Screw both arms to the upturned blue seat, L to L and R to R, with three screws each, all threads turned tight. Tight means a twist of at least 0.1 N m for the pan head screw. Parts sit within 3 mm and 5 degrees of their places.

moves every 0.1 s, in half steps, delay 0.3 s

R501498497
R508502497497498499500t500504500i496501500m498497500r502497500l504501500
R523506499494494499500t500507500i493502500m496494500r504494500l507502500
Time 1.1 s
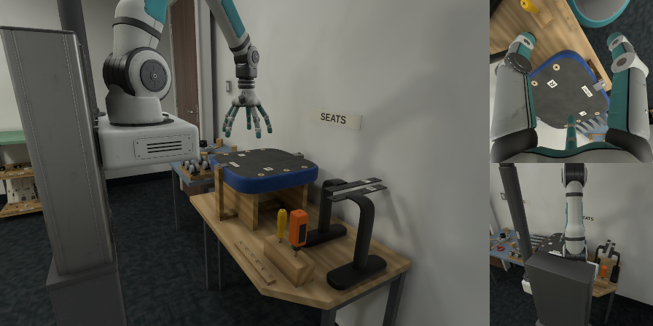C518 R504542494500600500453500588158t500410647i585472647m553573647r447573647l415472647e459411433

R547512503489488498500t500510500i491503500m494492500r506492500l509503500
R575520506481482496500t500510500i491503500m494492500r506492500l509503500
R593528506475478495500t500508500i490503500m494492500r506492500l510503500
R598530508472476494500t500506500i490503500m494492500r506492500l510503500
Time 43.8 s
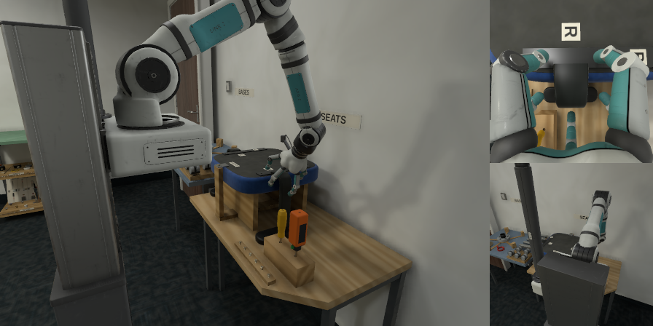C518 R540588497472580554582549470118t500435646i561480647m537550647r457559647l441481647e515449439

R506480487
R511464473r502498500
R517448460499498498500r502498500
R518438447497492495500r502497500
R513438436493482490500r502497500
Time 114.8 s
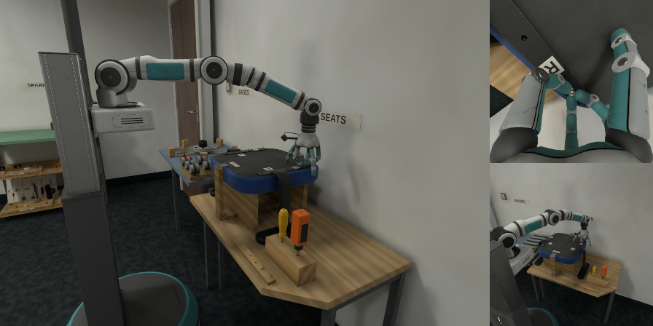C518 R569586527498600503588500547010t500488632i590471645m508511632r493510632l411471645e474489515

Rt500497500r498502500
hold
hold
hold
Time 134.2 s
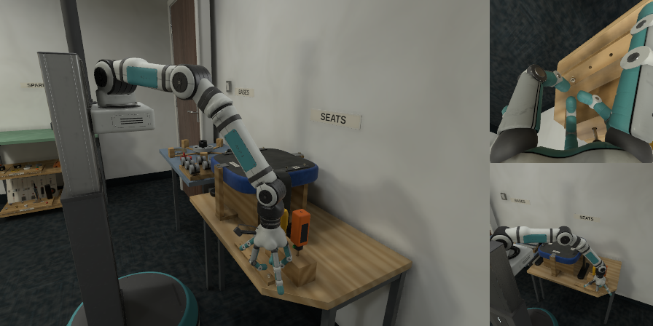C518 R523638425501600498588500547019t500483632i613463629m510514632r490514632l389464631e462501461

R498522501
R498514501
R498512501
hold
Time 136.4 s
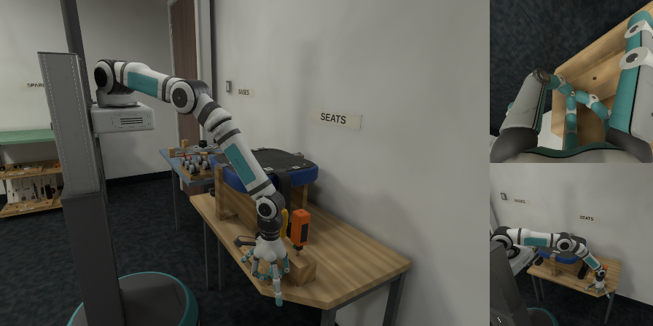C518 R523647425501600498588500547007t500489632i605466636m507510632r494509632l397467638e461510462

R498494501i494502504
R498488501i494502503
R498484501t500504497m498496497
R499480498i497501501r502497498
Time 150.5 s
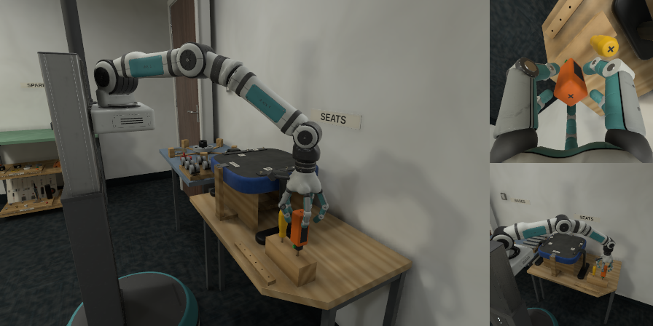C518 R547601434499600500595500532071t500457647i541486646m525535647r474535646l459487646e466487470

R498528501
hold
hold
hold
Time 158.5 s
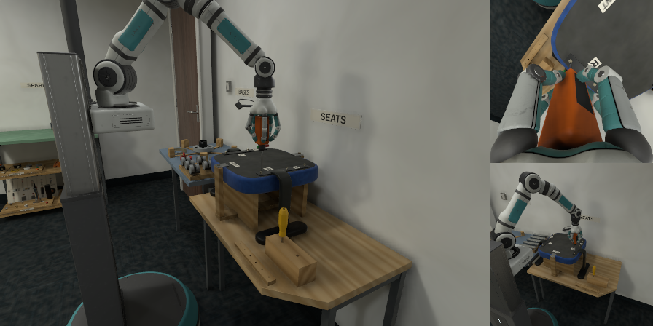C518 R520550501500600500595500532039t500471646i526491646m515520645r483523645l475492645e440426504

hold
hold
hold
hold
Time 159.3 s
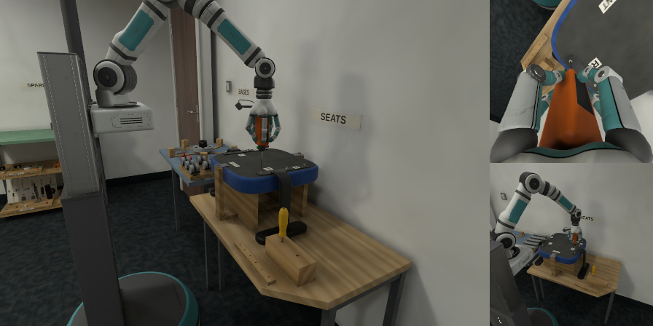C518 R520551502500600500595500532039t500472646i526492645m514521645r483523645l475493645e440426504

hold
hold
R496514501
hold
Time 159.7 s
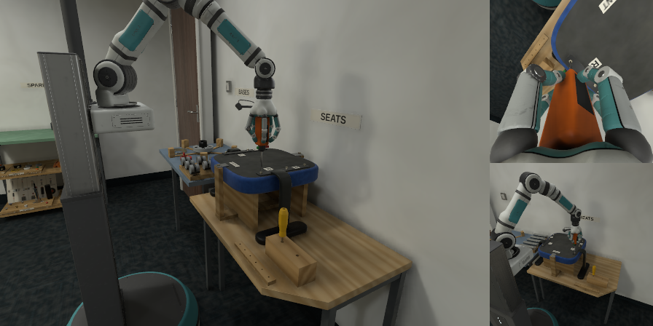C518 R520551502500600500595500532039t500472646i526492645m514521645r483523645l475493645e440426504

hold
hold
R494514499
hold
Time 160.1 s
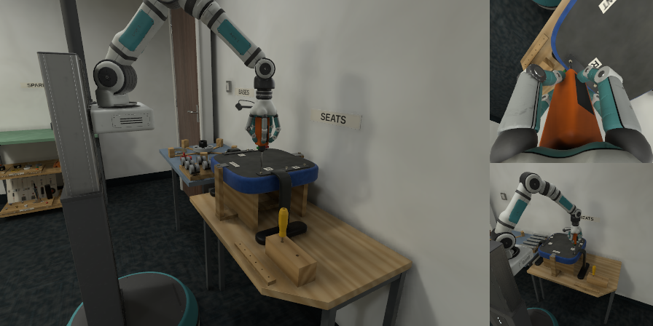C518 R520551502500600500595500532039t500472646i526492645m514521645r483523645l475493645e440426504

hold
hold
R496514501
hold
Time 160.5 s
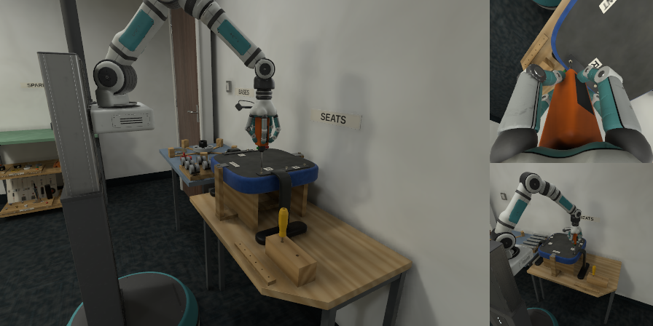C518 R520551502500600500595500532039t500472646i526492645m514521645r483523645l475493645e440426504

hold
R496514498
hold
hold
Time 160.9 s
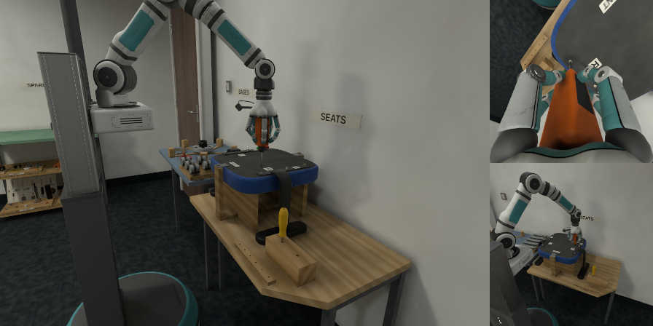C518 R520552502500600500595500532039t500472646i526492645m514521645r483523645l475493645e441426504

hold
hold
Rt500530482m475467470r522466472l538508472
Ri461515471m473468470r520465473
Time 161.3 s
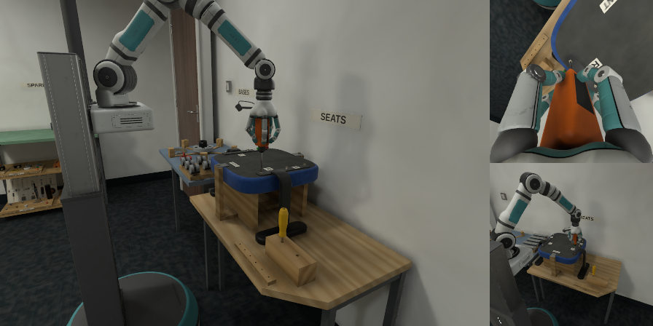C518 R520552502500600500594500533039t500472645i526491646m516520645r485524645l475494645e441426504

R494512502r518464473l537505474
Ri461518470m470470469r516463473l537503474
hold
hold
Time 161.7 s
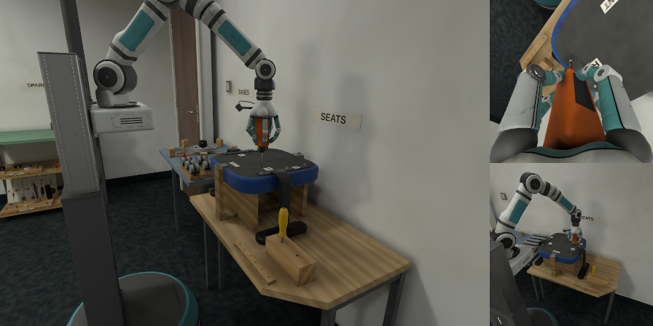C518 R521552501499600501594500534040t500472645i527489646m519519646r488526645l476497644e441426504

R494506499i461519470m469470469r515463473l537502474
R494500499
R494496499500502500500r515462473l538501474
R494492499502496499500
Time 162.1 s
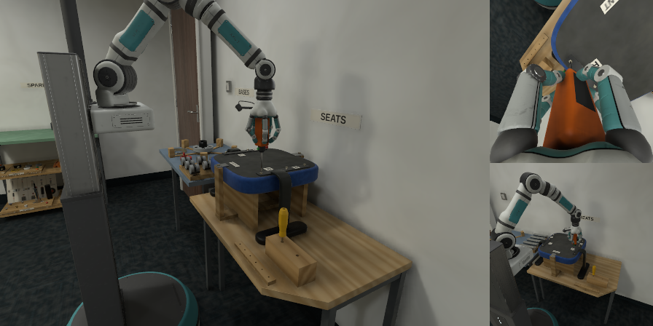C518 R520552502499600500594501534040t500472645i527489646m518519646r487525645l476496644e441426504

R496490501502490499500i462520470r514462473l538500474
R496488501500486500500t501530482i461520469
R496486501500484500500
R497484499500486500500t501530482m472469469r518464472l539503472
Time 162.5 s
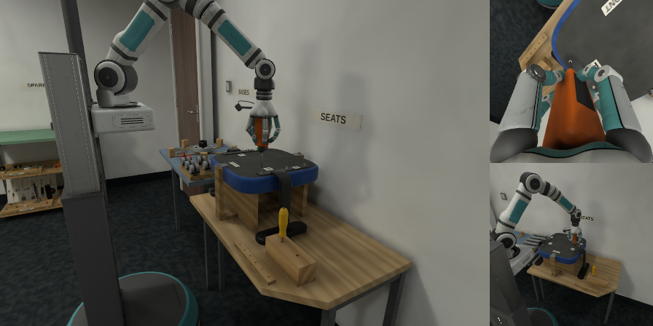C518 R520552502499600501592500538039t500472646i527490646m517520646r486525645l476495645e440426504

R496478498500490500500i462517470l539505472
R499472498502496499500
R499472498502500499500i461511471m479466470r526468472l538513471
hold
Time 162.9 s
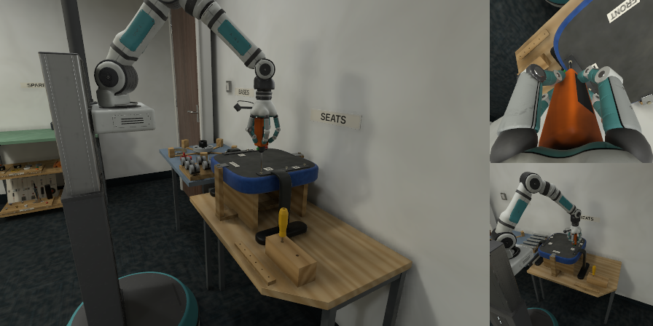C518 R520551502499600500587501550039t500471646i526493646m513521645r481522645l475491645e440426504

hold
hold
hold
hold
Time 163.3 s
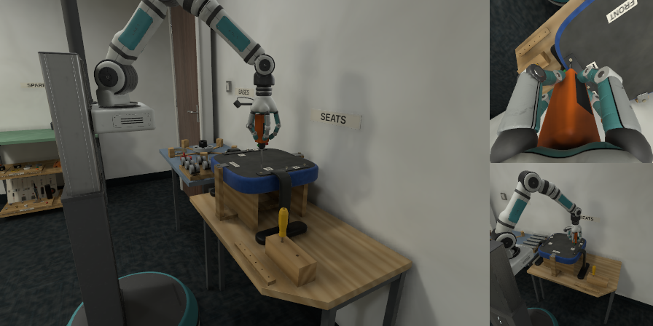C518 R520548501500600501586500551039t500471646i526492646m513521645r481522645l474492646e438424504

R497498499
R497500499
R499500498
Ri462513471m477467470r525468472l539511471
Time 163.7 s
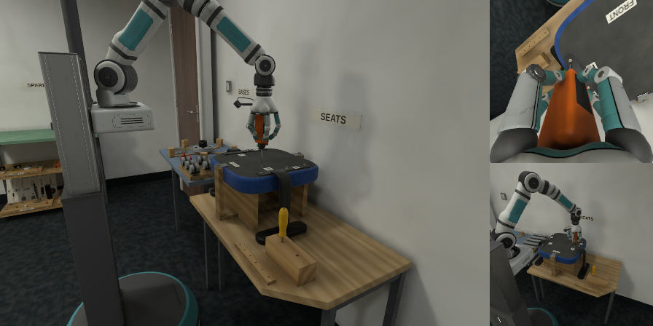C518 R520548502499600501586500551039t500471646i526492646m513521645r481522645l474492646e439425504

hold
hold
R496492501500504500500
R495486503500510500500
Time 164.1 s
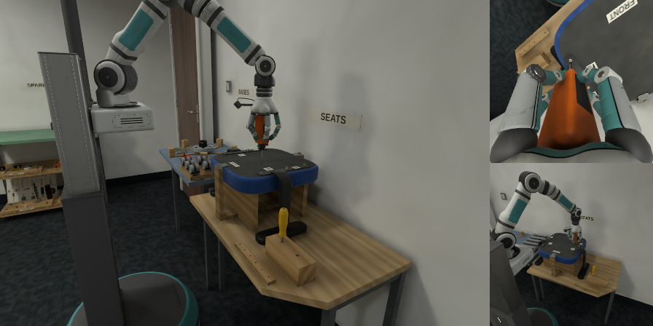C518 R520549502499600501586500551039t500471646i526493646m512521645r481522645l474491646e439425504

R494478509499520503500
R494474513499526503500
R491478520500522500500
R482484531500516500500
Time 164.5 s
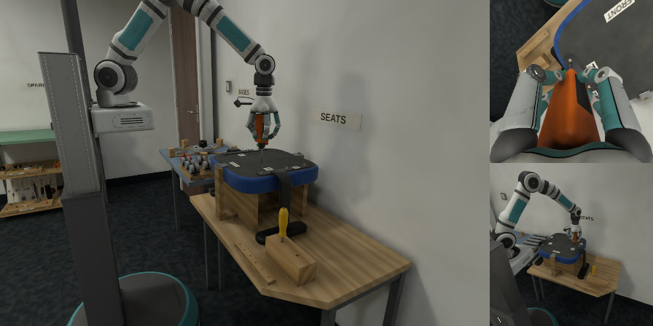C518 R520547502499600501589501546039t500471646i526493646m512521645r481522645l474491646e438424504

R467490555
R454492580500504500500i462513471r524467472l539510471
R442496602
R436496614
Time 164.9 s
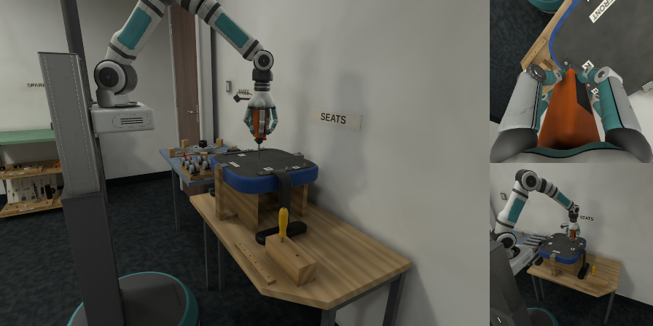C518 R516544510498600501595501532039t500471646i526493646m512521645r481522645l474491646e434422507

R432496619
R432496619
R433496617
R433496617
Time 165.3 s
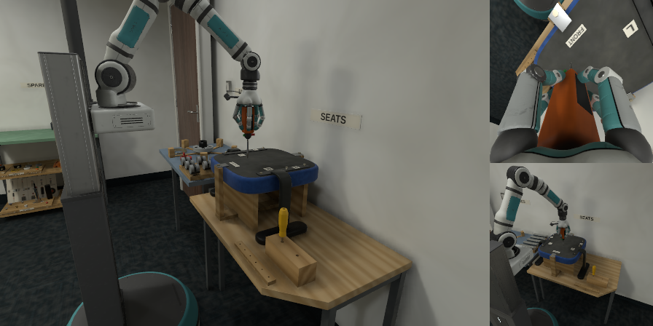C518 R504544534499600500595501532039t500471646i526493646m512521645r481522645l474491646e427418515

R433498617
R437498613
R445502595
R457510573
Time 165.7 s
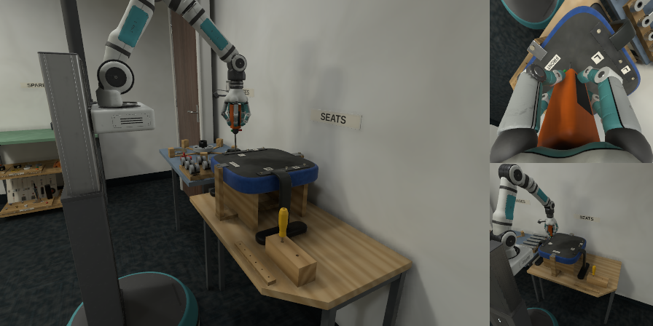C518 R492544556499600500595501532039t500471646i526493646m512521645r481522645l474491646e422416521

R471516547
R483518525
R492510510
hold
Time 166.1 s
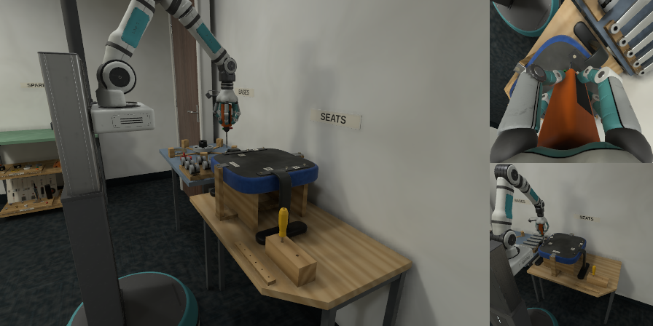C518 R480546576499600500595501532039t500471646i526493646m512521645r481522645l474491646e419417530

hold
hold
hold
R499496496
R498492494
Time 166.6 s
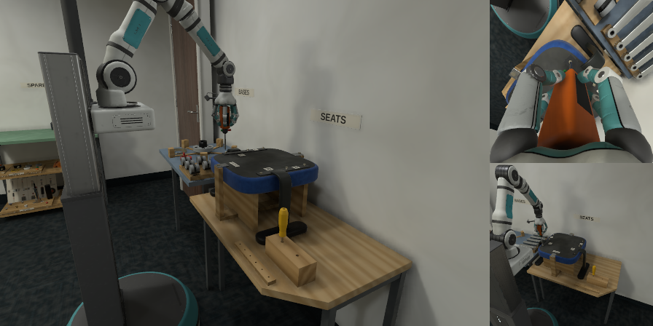C518 R480548578498600501595501532039t500471646i526493646m512521645r481522645l474491646e419418531

hold
R499494496
hold
hold
R501502497
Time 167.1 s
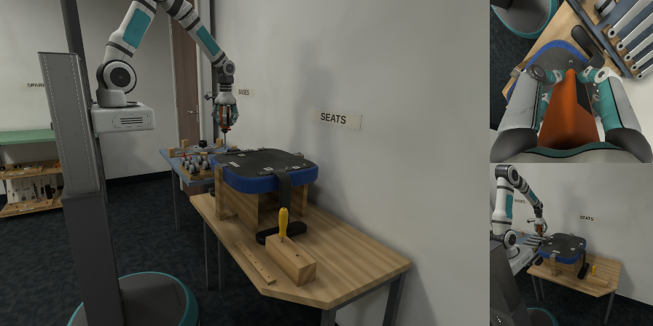C518 R480547578498600501595501532039t500471646i526493646m512521645r481522645l474491646e419417531

R501506497
R502508496
R502506496
R499504496
R499502496
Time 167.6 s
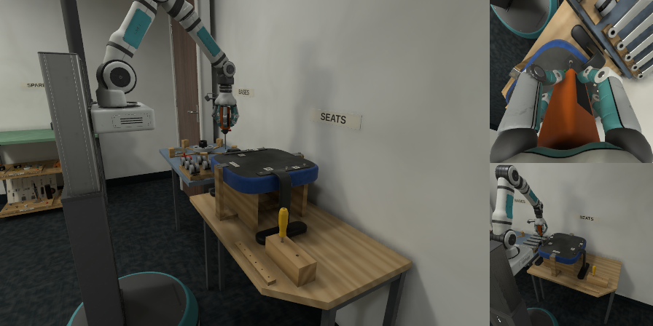C518 R480549578498600501595501532039t500471646i526493646m512521645r481522645l474491646e420418532

R499504496
R499508498
R499510498
R498514497
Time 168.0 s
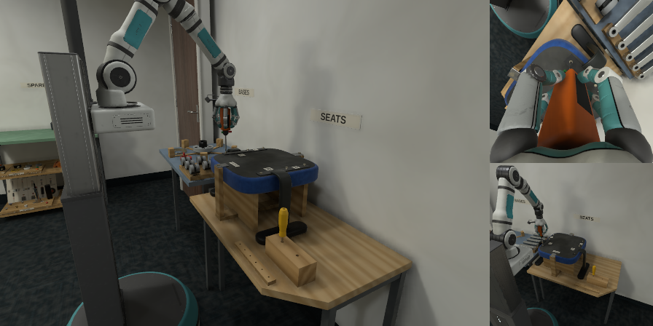C518 R480550577498600501595501532039t500471646i526493646m512521645r480522645l474491646e421419532

hold
R498514497
hold
Ri462511471m479466471r527469472l538514471
